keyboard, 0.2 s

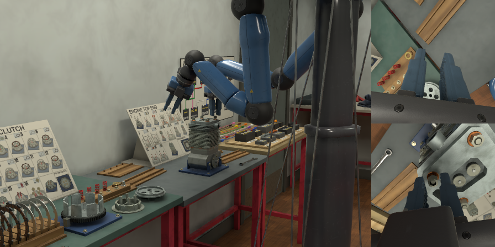R 134 306 2115, 0 100 0, -92 0 -39, 21. L -62 247 1835, -43 85 30, 90 42 9, 22. Base. Camera 1349, 0 17 99, 100 0 0

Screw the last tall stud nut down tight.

R> a1 f7 w1 x21
